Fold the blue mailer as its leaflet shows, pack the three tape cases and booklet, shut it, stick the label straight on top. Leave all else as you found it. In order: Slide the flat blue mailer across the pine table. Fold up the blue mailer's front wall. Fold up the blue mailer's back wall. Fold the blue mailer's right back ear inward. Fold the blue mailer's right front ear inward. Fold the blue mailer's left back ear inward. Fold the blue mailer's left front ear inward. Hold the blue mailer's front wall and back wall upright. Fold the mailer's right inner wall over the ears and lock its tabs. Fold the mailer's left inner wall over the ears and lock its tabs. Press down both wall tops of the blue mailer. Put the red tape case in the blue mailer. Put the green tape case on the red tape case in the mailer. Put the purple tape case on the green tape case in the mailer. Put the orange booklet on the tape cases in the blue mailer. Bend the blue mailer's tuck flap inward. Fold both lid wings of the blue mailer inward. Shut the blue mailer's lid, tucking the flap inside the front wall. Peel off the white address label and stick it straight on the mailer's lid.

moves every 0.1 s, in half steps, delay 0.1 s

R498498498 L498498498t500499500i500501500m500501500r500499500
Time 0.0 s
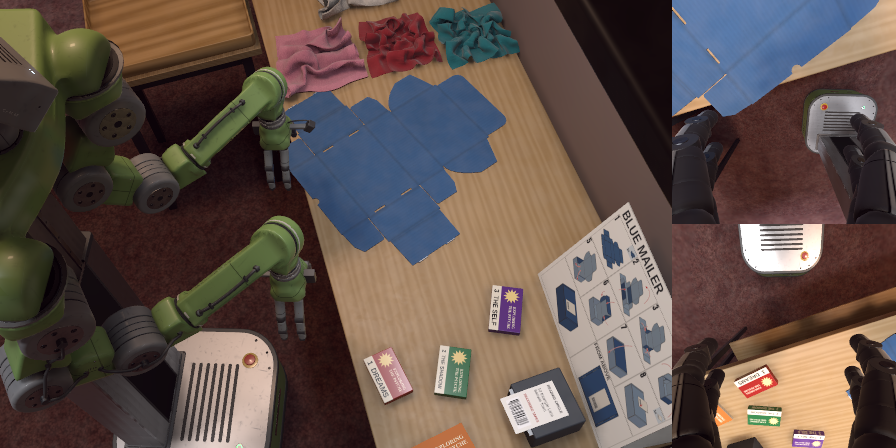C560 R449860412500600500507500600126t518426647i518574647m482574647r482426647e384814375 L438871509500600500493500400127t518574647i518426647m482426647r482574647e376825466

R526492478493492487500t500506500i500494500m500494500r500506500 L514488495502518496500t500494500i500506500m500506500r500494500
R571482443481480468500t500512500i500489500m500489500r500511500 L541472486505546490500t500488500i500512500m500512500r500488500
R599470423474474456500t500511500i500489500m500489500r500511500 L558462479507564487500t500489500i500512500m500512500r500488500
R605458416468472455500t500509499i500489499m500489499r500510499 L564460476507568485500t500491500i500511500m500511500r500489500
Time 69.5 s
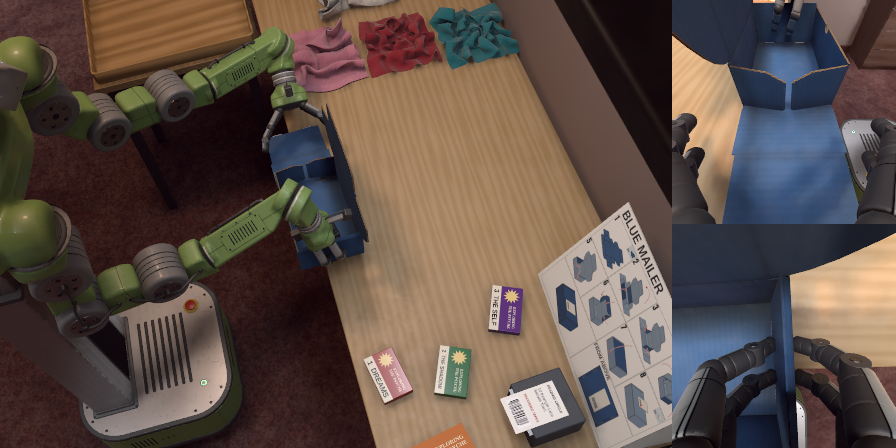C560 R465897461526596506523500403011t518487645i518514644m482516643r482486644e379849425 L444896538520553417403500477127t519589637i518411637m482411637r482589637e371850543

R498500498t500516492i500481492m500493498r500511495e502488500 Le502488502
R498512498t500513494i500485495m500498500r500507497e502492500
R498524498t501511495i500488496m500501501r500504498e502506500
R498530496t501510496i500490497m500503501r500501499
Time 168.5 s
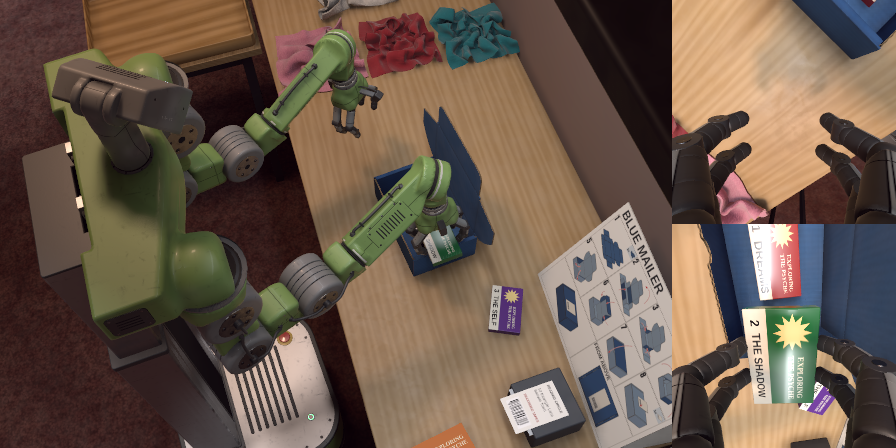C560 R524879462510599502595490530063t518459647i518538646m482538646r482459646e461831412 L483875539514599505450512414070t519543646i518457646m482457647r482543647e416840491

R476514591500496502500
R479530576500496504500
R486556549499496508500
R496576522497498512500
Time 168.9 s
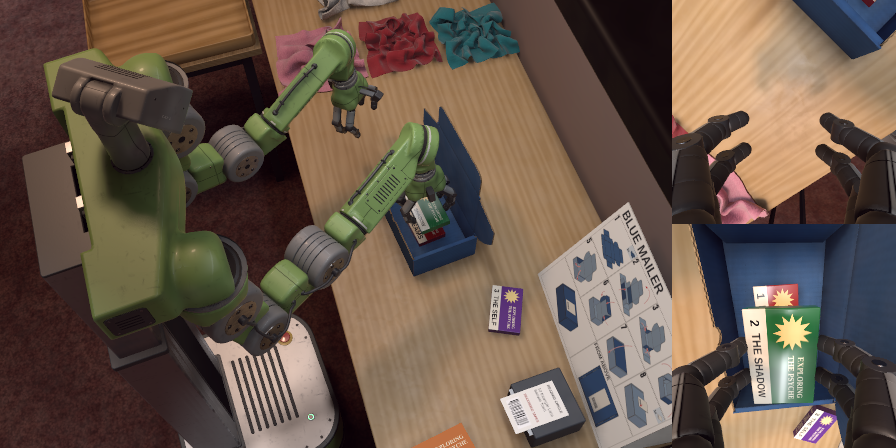C560 R519882479508600502594492533063t518459647i518538646m482538646r482459646e463829421 L483875539514599505450512414070t519543646i518457646m482457647r482543647e416840491

R500572504499500510500
R502554496
R499538494502500502500
R500526496
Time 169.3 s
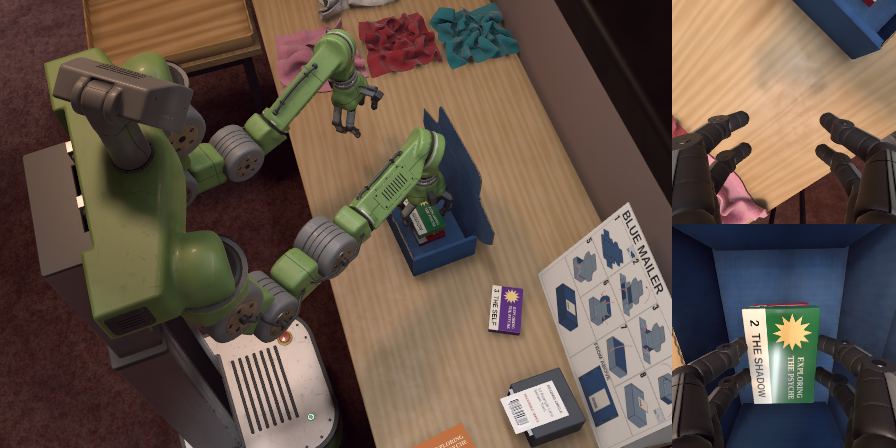C560 R519897483501600499594500534063t518459647i518538646m482538646r482459646e466830425 L483875539514599505450511414070t519543646i518457646m482457647r482543647e416840491

R500514496
hold
hold
hold
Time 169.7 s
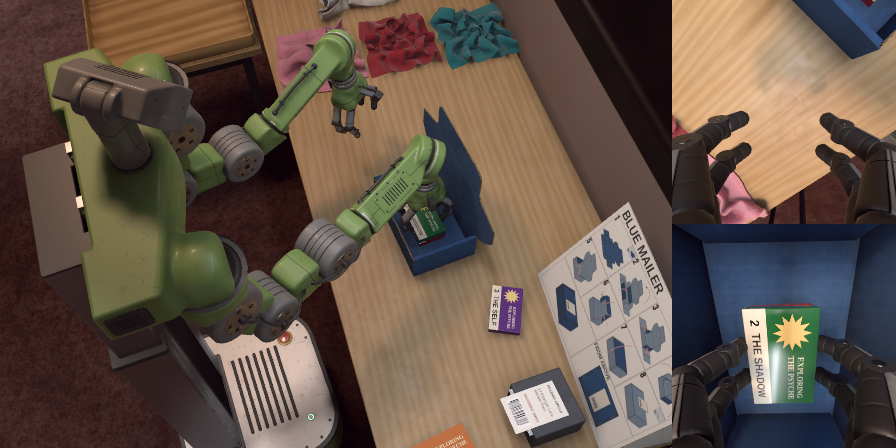C560 R519901482500600500594500534063t518459647i518538646m482538646r482459646e467832425 L483875539514599505450511414070t519543646i518457646m482457647r482543647e416840491

hold
hold
R500498496
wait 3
R500500498t500511498i500483497m500483497r500518497
Rt500499500i500499500m500499500r500501500
Ri500501500m500501500r500499500
Rt500499500i500502500m500502500r500499500
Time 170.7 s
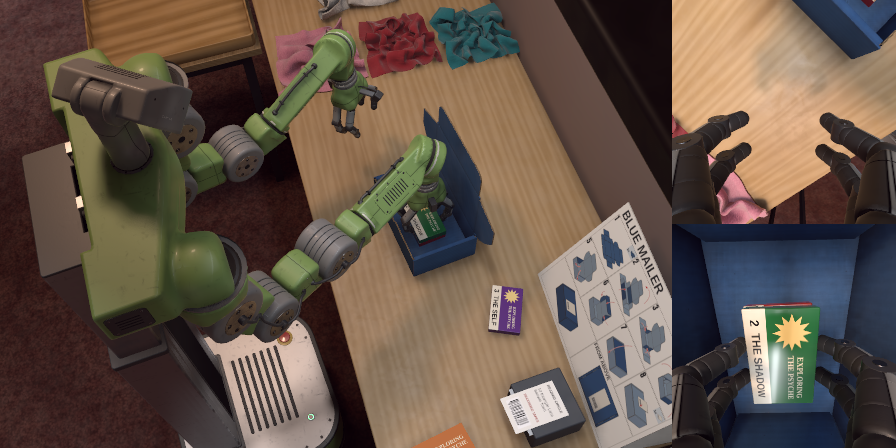C560 R519901482500600500594500534068t518457647i518540646m482540646r482457646e467832425 L483875539514599505450511414070t519543646i518457646m482457647r482543647e416840491

Rt500499500i500502500m500502500r500499500
Rt500498500i500502500m500502500r500498500
Rt500492500i500509500m500510500r500492500
Rt500487500i500514500m500515500r500487500
Rt500488500i500515500m500515500r500487500
Rr500492500
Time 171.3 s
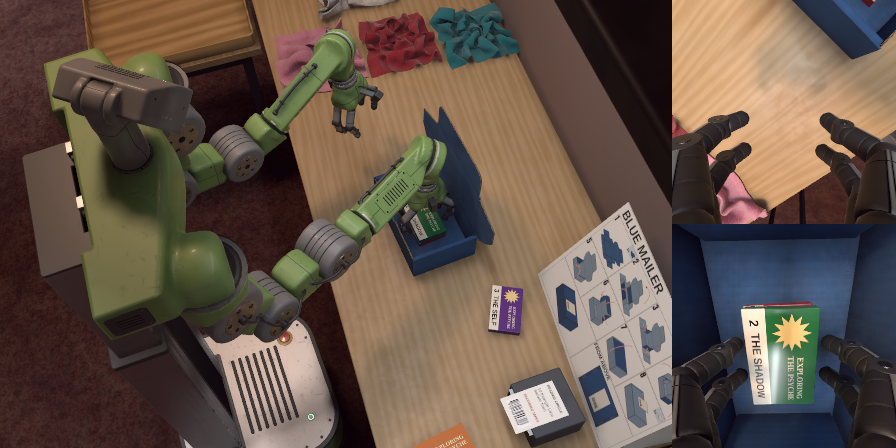C560 R519901482500600500594500534088t518447647i518551647m482551647r482447647e467832425 L483875539514599505450511414070t519543646i518457646m482457647r482543647e416840491

hold
hold
hold
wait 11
R498472496500500496500
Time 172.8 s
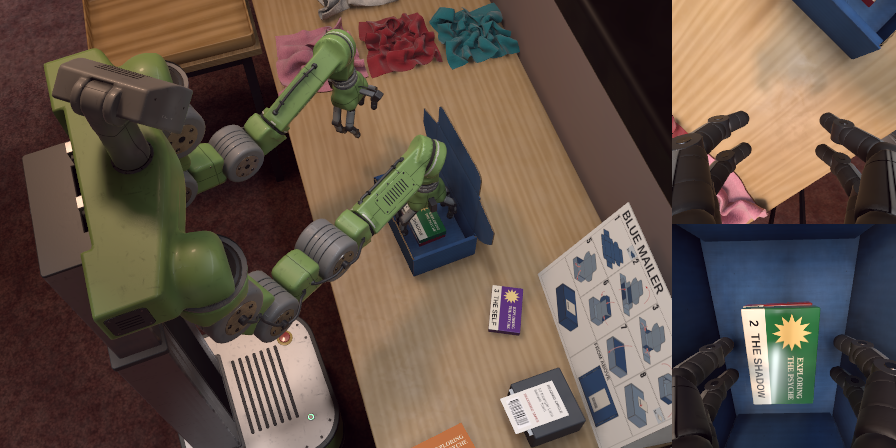C560 R519901482500600500594500534099t518442647i518557647m482557646r482442647e467832425 L483875539514599505450511414070t519543646i518457646m482457647r482543647e416840491

R495428494501500492500e485496489
R495408486503500490500e482496482
R499414470505502491500
R507436449503504494500
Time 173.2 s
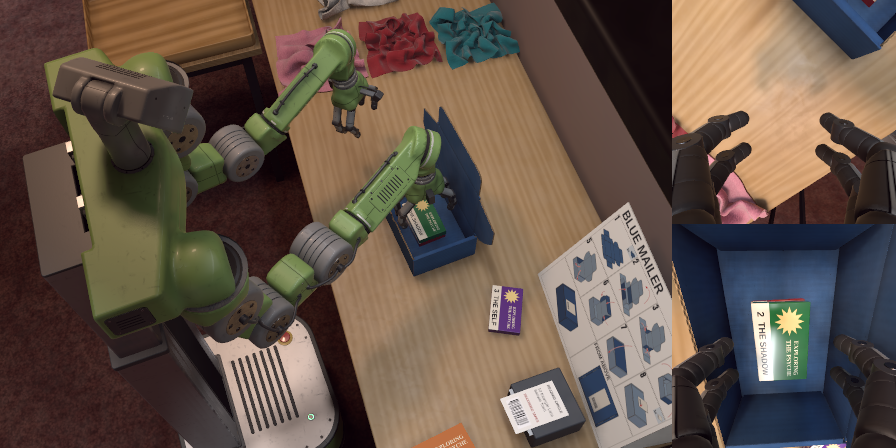C560 R519889481506600502594494534099t518442647i518558647m482558646r482442647e464831422 L483875539514599505450511414070t519543646i518457646m482457647r482543647e416839491

R516460428502506498500
R522480412502508502500
R525492397502510502500
R526498391502510502500
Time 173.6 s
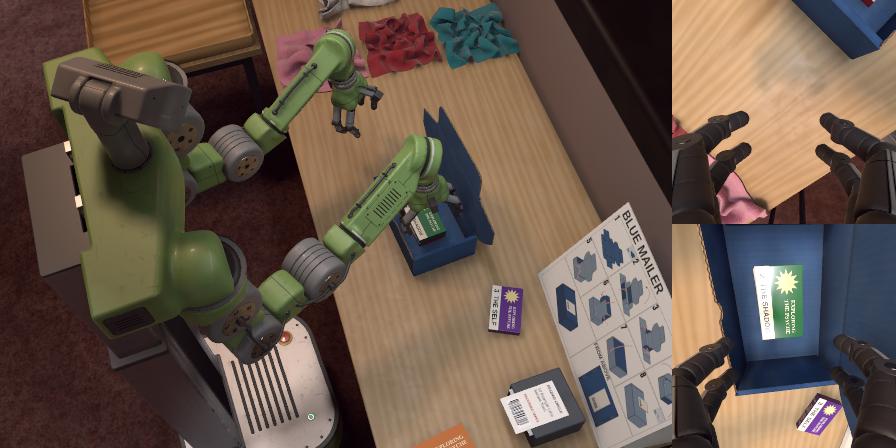C560 R522879467509600505595490530099t518442647i518558647m482558646r482442647e461832413 L483875539514599505450511414070t519543646i518457646m482457647r482543647e416839491

R526498389502508502500
R529500393502508502500e498514454
R533502397502510502500e500512460
R542506410502514502500e513510469 Le502498502
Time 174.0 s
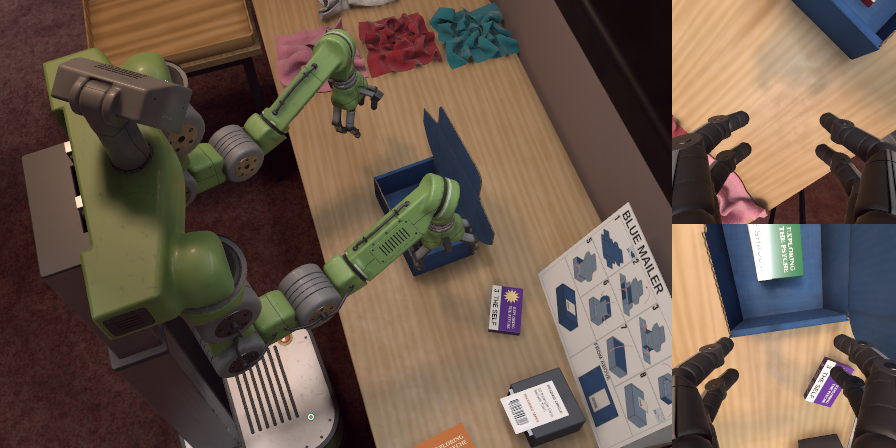C560 R529879442508599507597490523099t518442647i518558647m482558646r482442647e459835398 L483875539514599505450511414070t519543646i518457646m482457647r482543647e416840491

R553510425504518502500
R569518442508526503500
R585524460512532503500
R594528471512536503500
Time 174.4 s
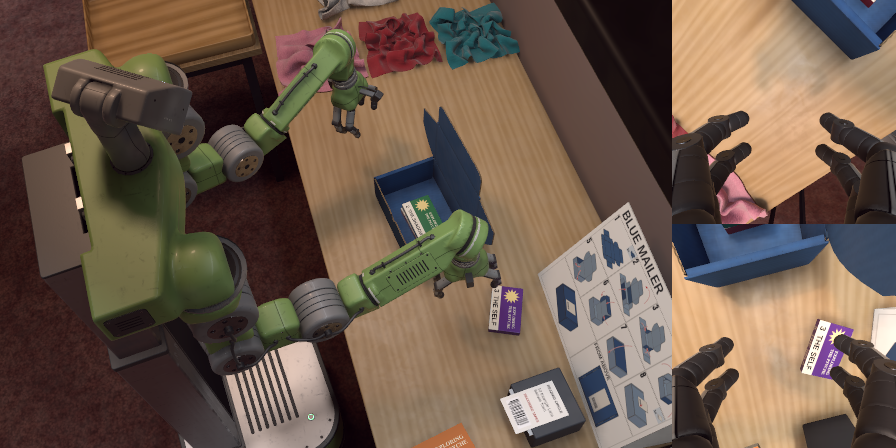C560 R542882427507599512600492506099t518442647i518558647m482558646r482442647e468835395 L483875539514599505450512414070t519543646i518457646m482457647r482543647e416839491

R598530477514538503500
R577522485512530501500
R537510493506516499500
hold
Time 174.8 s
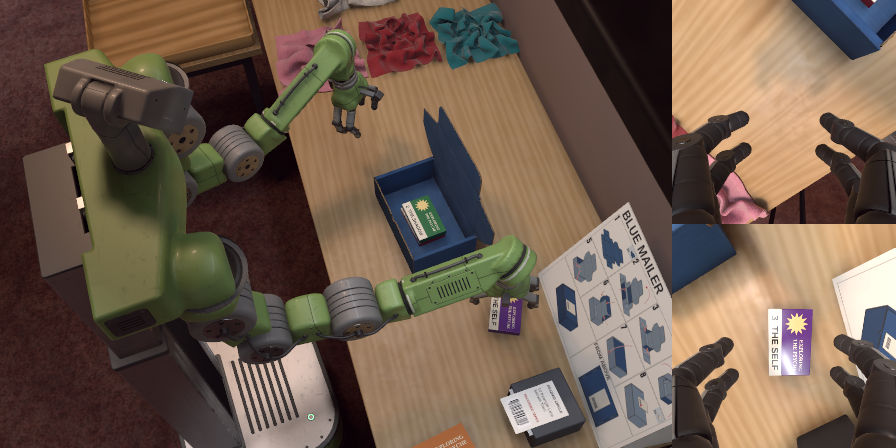C560 R560888423507598518598497482099t518442647i518558647m482558646r482442647e481831393 L483875539514599505450512414070t519543646i518457646m482457647r482543647e416839491

hold
hold
hold
hold
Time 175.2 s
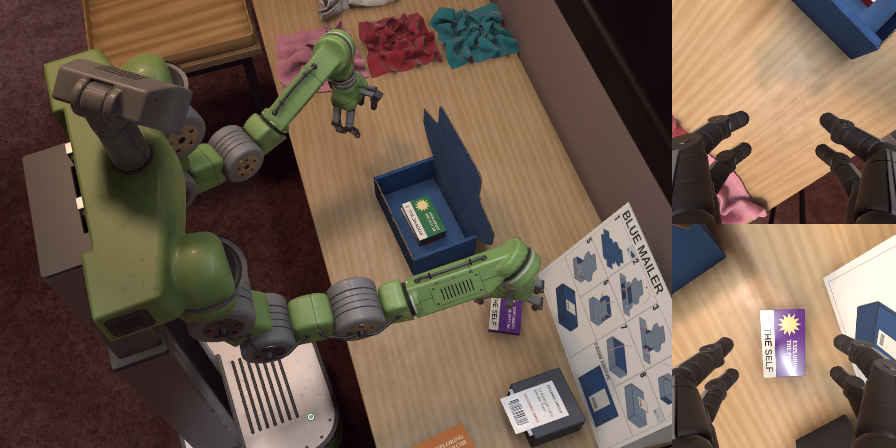C560 R560888423508598519598496481099t518442647i518558647m482558646r482442647e480832393 L483875539514599505450512414070t519543646i518457646m482457647r482543647e416839491

R500500504
hold
hold
hold
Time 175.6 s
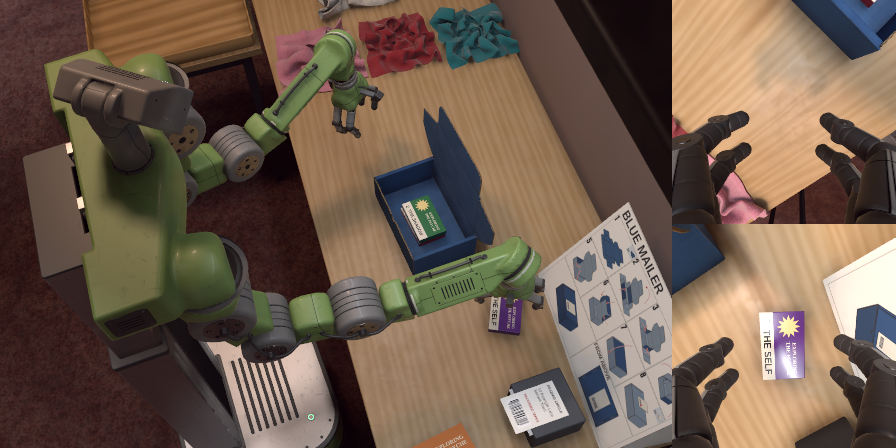C560 R561888423508598519598496481099t518442647i518558647m482558646r482442647e481832394 L483875539514599505450511414070t519543646i518457646m482457647r482543647e416839491

R498538496498498504500t500509500i500494500m500494500r500505500
R499574494497498508500t500514500i500489500m500488500r500511500
R500572496497500508500t500513500i500488500m500487500r500512500
R500550498t500506500i500488500m500488500r500512500
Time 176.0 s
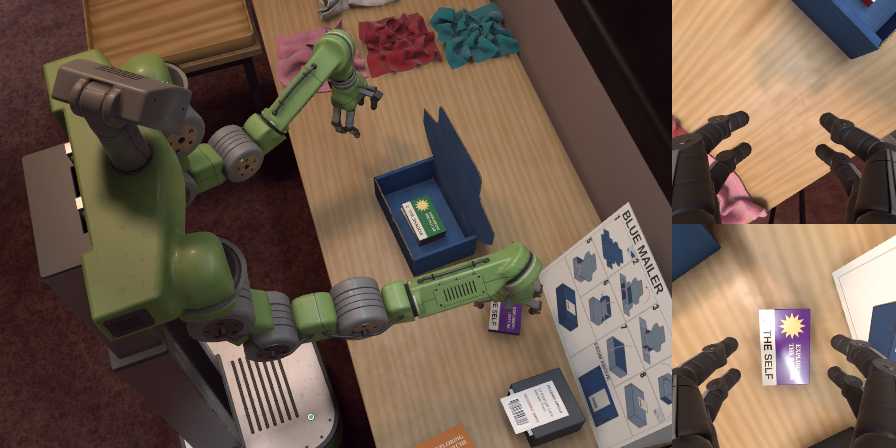C560 R561898423503598517598500482082t518453647i518550647m482550646r482449647e484833394 L483875539514599505450512414070t519543646i518457646m482457647r482543647e416839491

R498534498t500502500i500488500m500488500r500512500
R496526498t500502500i500488500m500488500r500512500
R496514498t500505500i500490500m500499500r500511500
Rt500507500i500501500m500502500r500499500
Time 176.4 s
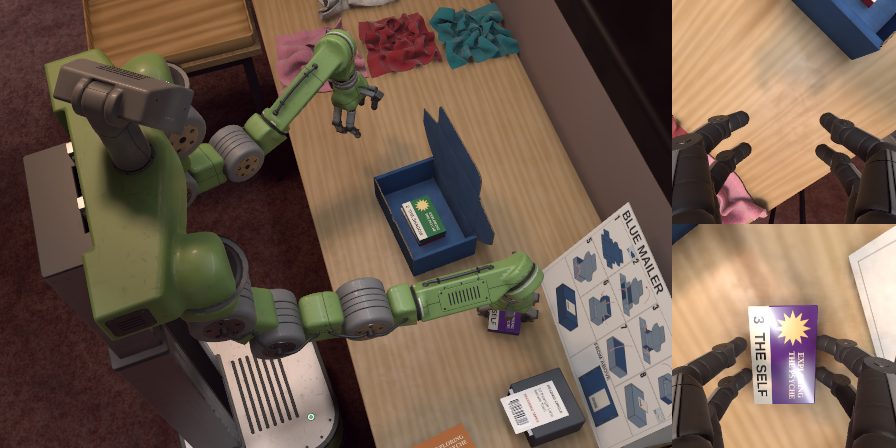C560 R561905423503599517598500482066t518457647i518539647m482540647r482458647e484835394 L483875539514599505450512414070t519543646i518457646m482457647r482543647e416839491

Rt500511500i500501500
Rt500506499i500487498m500486498r500512498
Rt500513498i500472495m500472495r500524496
Rt500520495i500462490m500464491r500533492
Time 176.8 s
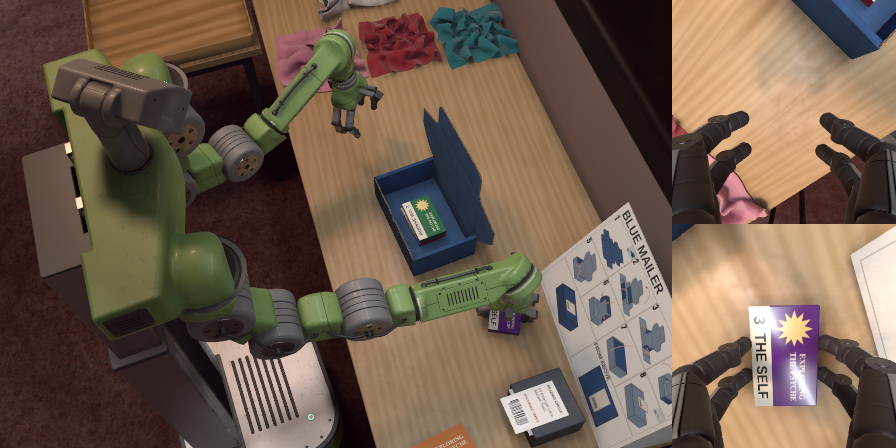C560 R561905423503599517598500482064t518460647i518540646m482541646r482460646e484835394 L483875539514599505450511414070t519543646i518457646m482457647r482543647e416839491

Ri500465491
R496498498m500468492
R496470498500500498500
R496438498i500467491
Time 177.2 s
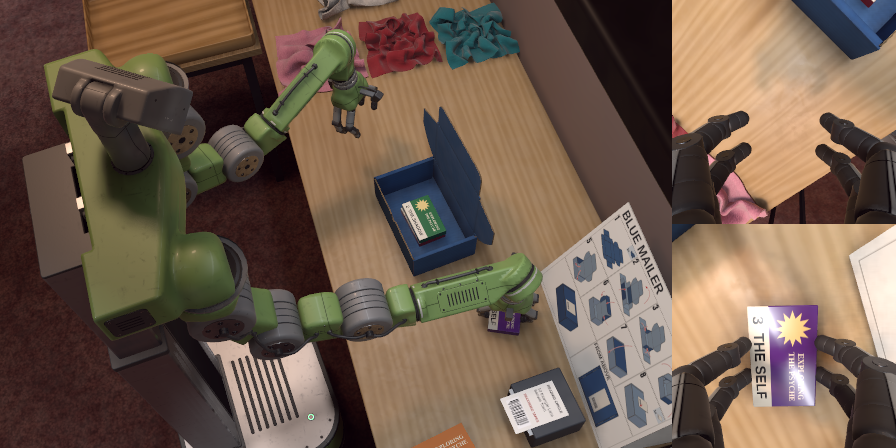C560 R561904422503598517598500482060t518461646i518537646m482539646r482460646e484835394 L483875539514599505450511414070t519543646i518457646m482457647r482543647e416839491

R496422498500500498500t500513497i500475493
R498416500502500498500
R498416500502500498500
R498424500502500498500i500474492
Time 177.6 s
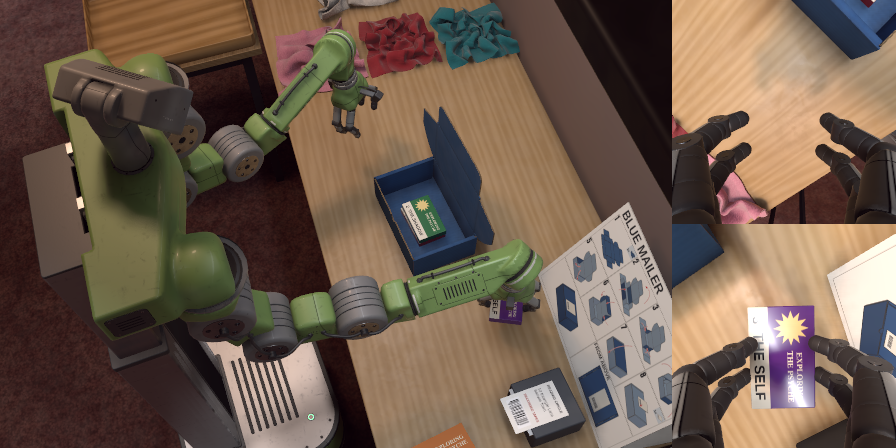C560 R560888422506598518598497482049t519467645i518532646m482538646r482459646e481831394 L483875539514599505450511414070t519543646i518457646m482457647r482543647e416839491

R498452500
R498480498
hold
hold
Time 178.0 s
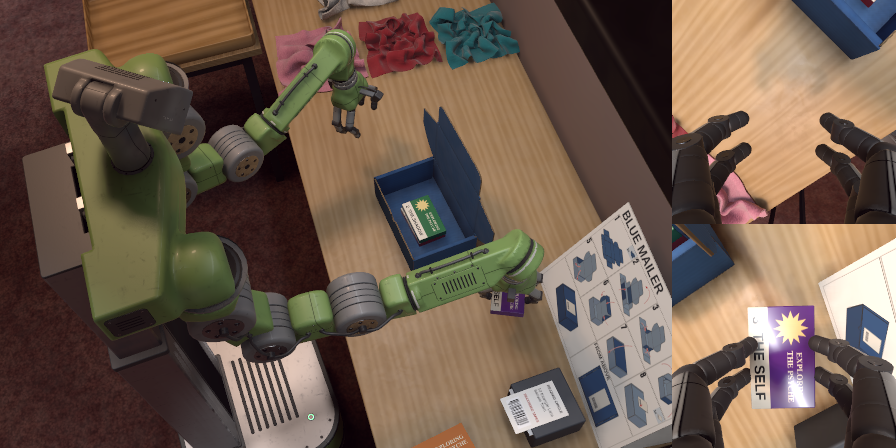C560 R560880422507598518598497482049t519467645i518532646m482538646r482459646e481827394 L483875539514599505450511414070t519543646i518457646m482457647r482543647e416839491

hold
hold
hold
R498496498
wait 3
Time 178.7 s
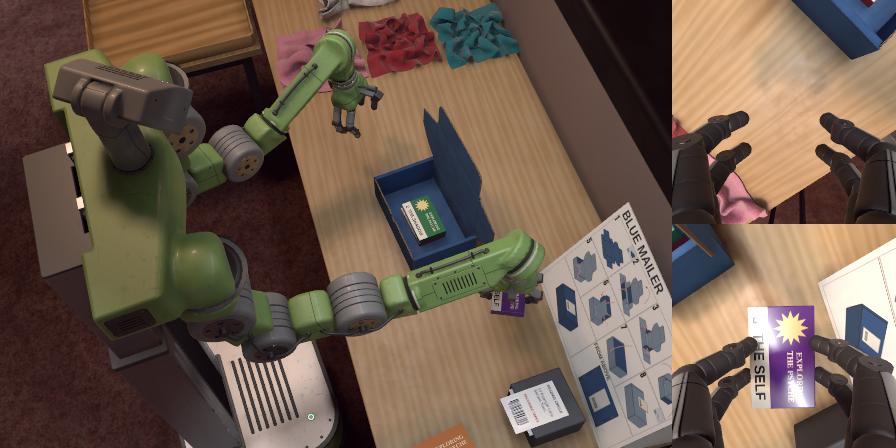C560 R560879422507598518598497482050t519467646i518532646m482538646r482459646e481827394 L483875539514599505450511414070t519543646i518457646m482457647r482543647e416839491

R452496506500480496500
R407492516499462492500
R390492522499456492500
R396492527499456494500 L496498498500500500500
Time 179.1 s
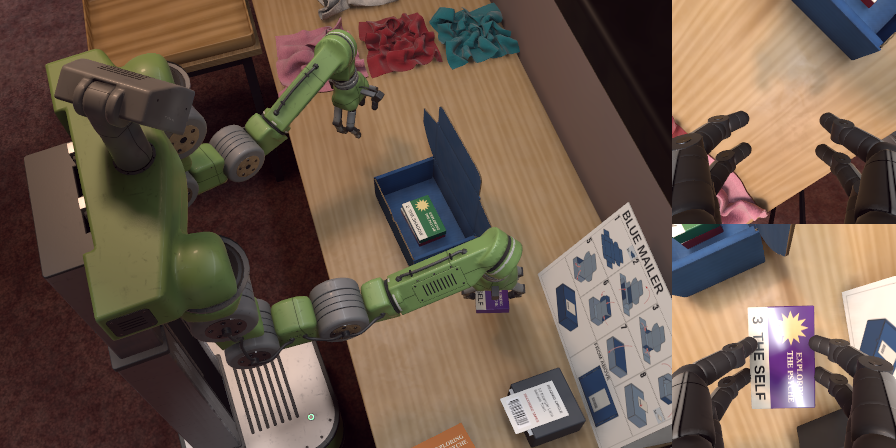C560 R545878425508598520600492504050t519467646i518533646m482537646r482459646e467832393 L483875539514599505450511414070t519543646i518457646m482457647r482543647e416839491

R411496542498462496500
R429498559498472498500
R447500577500482500500
R460500592500490502500
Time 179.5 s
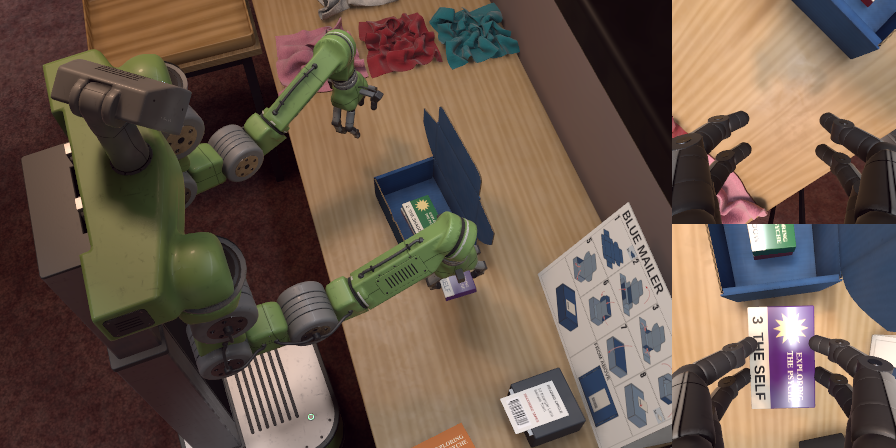C560 R529878438506598520596489525050t519467646i518533646m482537646r482459646e457835395 L483875539514599505450511414070t519543646i518457646m482457647r482543647e417839491

R467500599500494502500
R471498605500494502500
R471498605500494502500
R473498605500494500500
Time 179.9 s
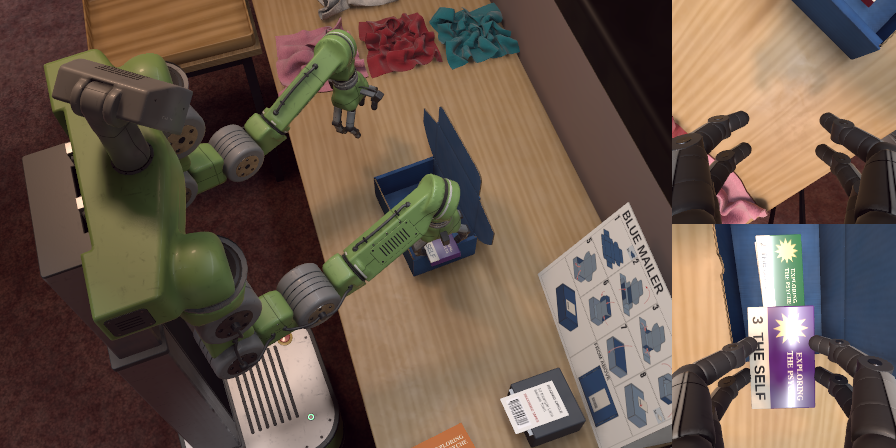C560 R524878458504598519595490529050t519467646i518533646m482537646r482459646e458833402 L483875539514599505450511414070t519543646i518457646m482457647r482543647e417839491

R475504601500494500500 L498498498
R476512593500494502500
R482538564499496508500
R491562535497498512500
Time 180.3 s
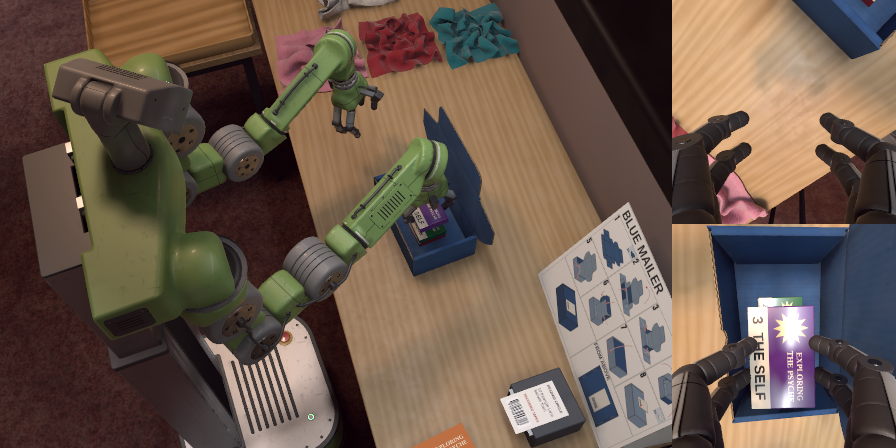C560 R519881479501598518594493533050t519467646i518533646m482537646r482459646e462829414 L483875539514599505450511414070t519543646i518457646m482457647r482543647e416839491

R497562512499498510500
R500550500501500506500
R500538496
R500524496
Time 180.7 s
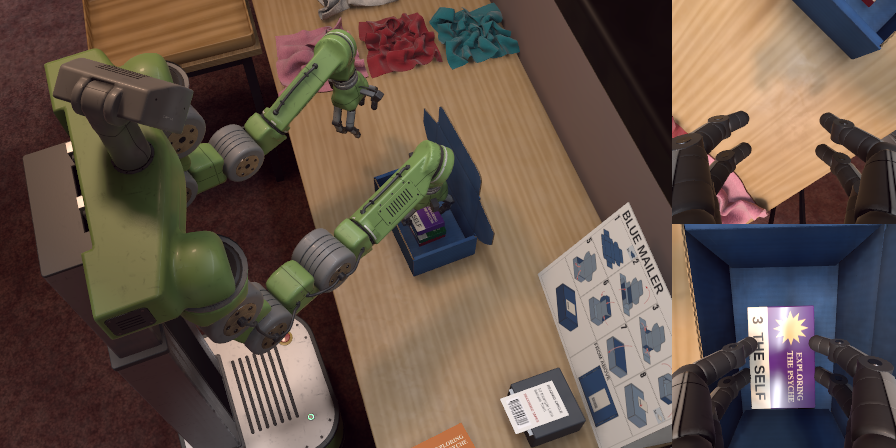C560 R518893482494599516594500534050t519467646i518533646m482537646r482459646e466830419 L483875539514599505450511414070t519543646i518457646m482457647r482543647e416839491

R497514494
hold
R498512496
hold
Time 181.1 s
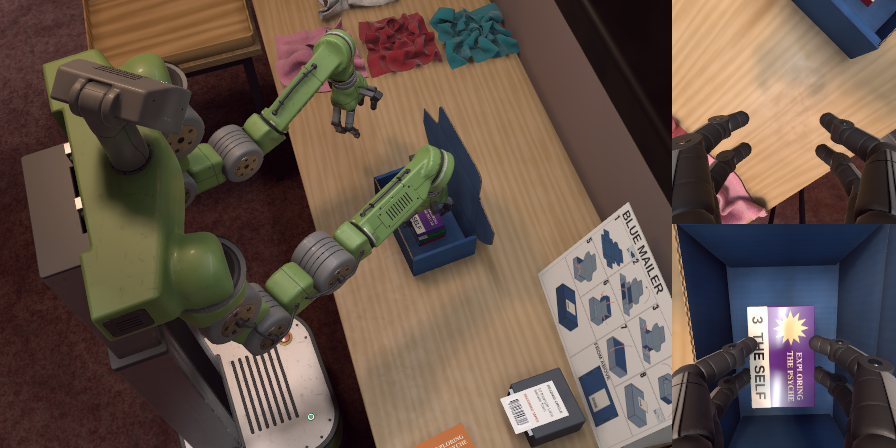C560 R518894482494598518594499534050t519467645i518533646m482537647r482459647e466831418 L483875539514599505450511414070t519543646i518457646m482457647r482543647e416839491

R498510496t500511498i500480495m500477495r500526495
R497502494t500504499i500493499m500492499r500509499
R497496494t500499500i500501500m500501500r500499500
R498496496i500502500m500501500r500499500
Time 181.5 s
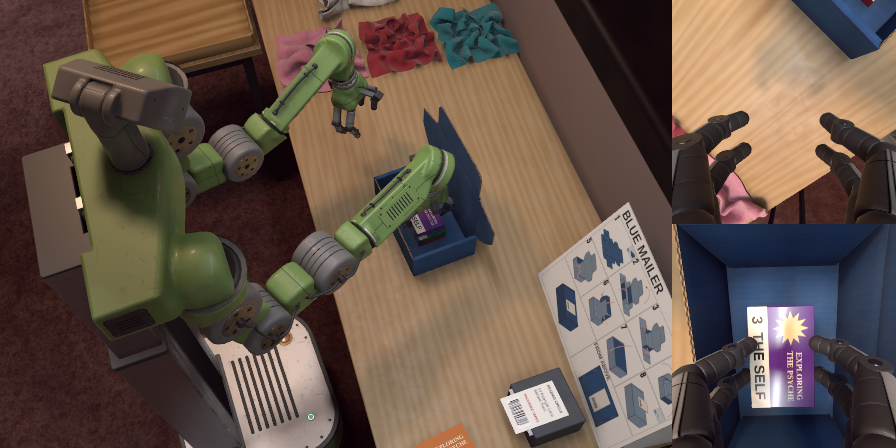C560 R518894482494598517594500534050t519466645i518533646m482538647r482457647e466831418 L483875539514599505450511414070t519543646i518457646m482457647r482543647e417839491

R498496496498500500500t500497500i500503500m500502500r500499500
Ri500503500m500502500r500498500
Rt500492501i500508501m500505500r500495500
Rt500488501i500514501m500510500r500489500
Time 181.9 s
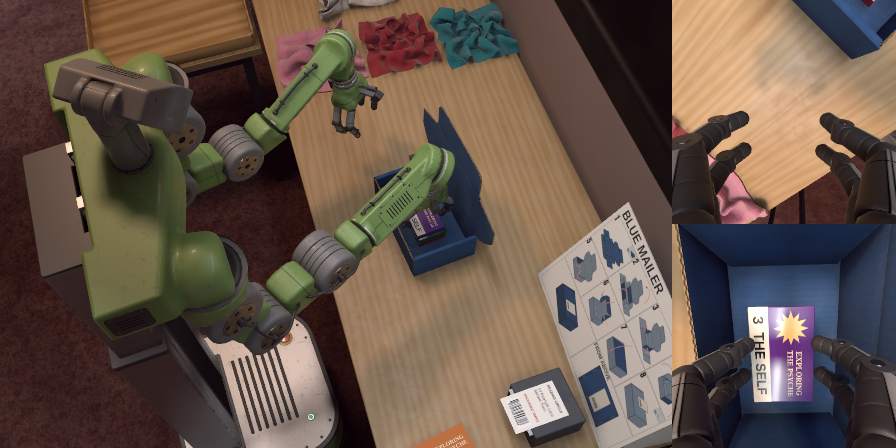C560 R518894482494598516594500534056t519464645i518535646m482541647r482456647e466831418 L483875539514599505450511414070t519543646i518457646m482457647r482543647e416839491

Rt500483501i500518501m500515500r500485500
Rt500482501i500519500m500517500r500483500
R500492496500500498500t500484501i500519500m500518500r500483500
R497460488503500492500t500481499i500519499m500518499r500484499
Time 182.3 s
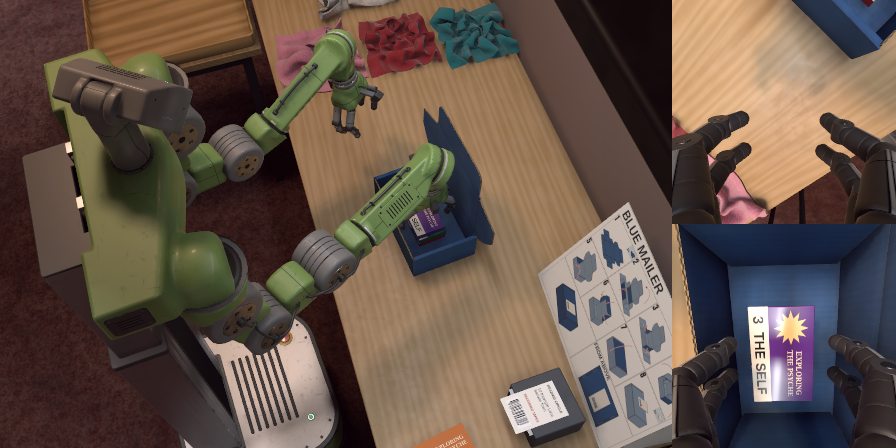C560 R518893482495599516594500534102t519441647i518559647m482560647r482437647e466831418 L483875539514599505450511414070t519543646i518457646m482457647r482543647e416839491

R496428478505502488500t500488500i500515499m500513499r500486498
R502428458503508492500m500509499r500489498
R510446435500516498500t500495500i500505500m500507499r500490497
R518472414498522502500t500498500r500498499
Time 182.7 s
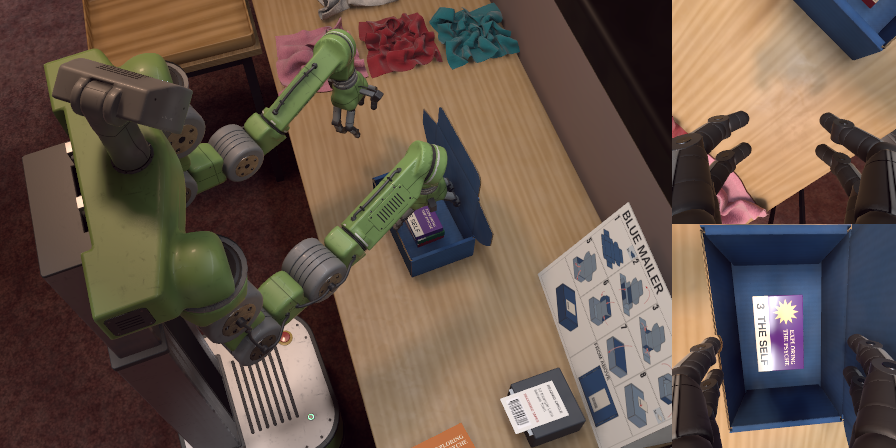C560 R519881476502598519595492530126t519429647i518573646m482573647r482423646e461830413 L483875539514599505450511414070t519543646i518457646m482457647r482543647e416839491

R525490399496524504500m500499500r500503501
R528498391496526504500i500499500r500504501
R528498389496526504500r500503501
R526498387496526504500e498506458
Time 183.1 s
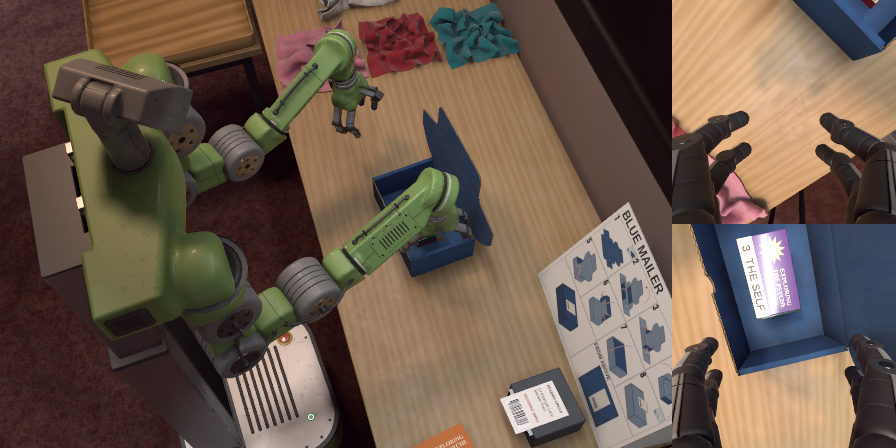C560 R524878454503599517599495512126t519427647i518574647m482573646r482425646e459830403 L483875539514599505450511414070t519543646i518457646m482457647r482543647e417839491

R524500389496526504500r500501500
R518504388496528504500
R512504388496530504500
R502508389496532504500
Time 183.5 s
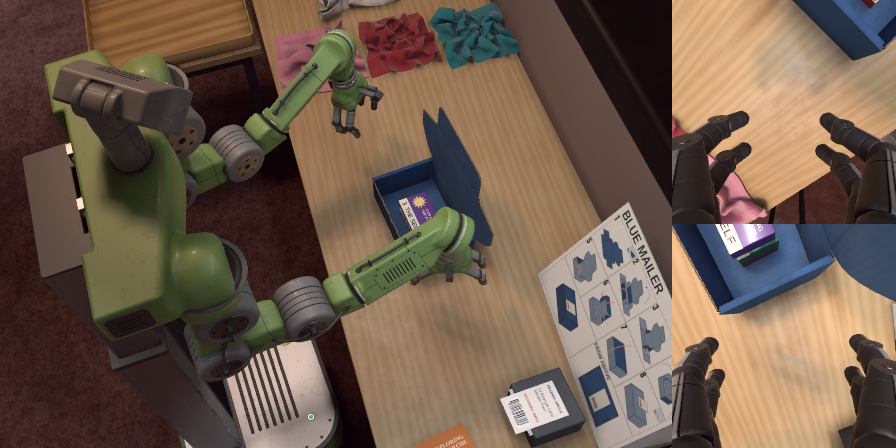C560 R529879430503599515600498492126t519427647i518573647m482573646r482427647e457830394 L483875539514599505450511414070t519543646i518457646m482457647r482543647e417839491

R496510388494536505500
R488512389494538505500
R484514389496538502500
R484514389496538502500
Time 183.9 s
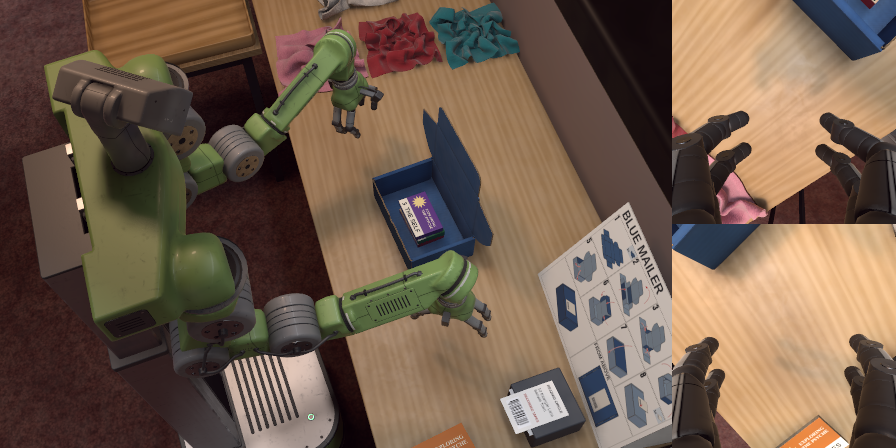C560 R527881403504599511592500462126t519427647i518573647m482573646r482427647e449832384 L483875539514599505450511414070t519543646i518457646m482457647r482543647e417839491

R482514389494538505500
R482514391494538505500
R484514389496538502500
R484514389496538500500
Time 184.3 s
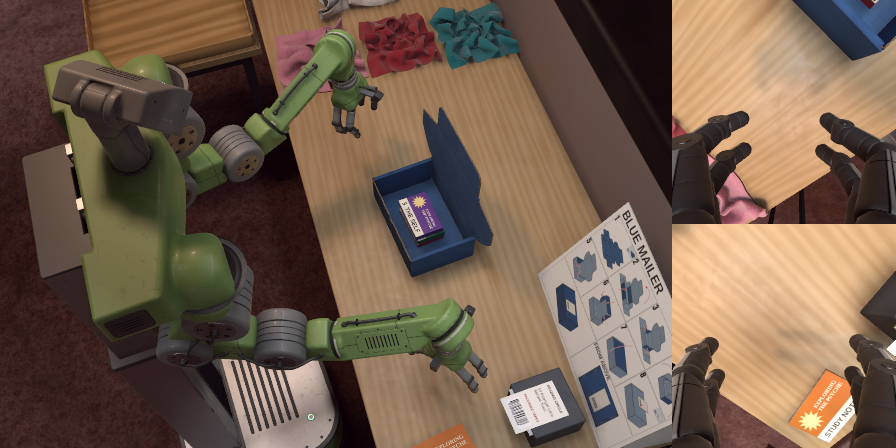C560 R524884382504600508580501440126t519427647i518573647m482573646r482427647e446834381 L483875539514599505450511414070t519543646i518457646m482457647r482543647e417839492

R482514391496538502500
R484514391496538502500
R484514391496536500500
R484512391496536500500
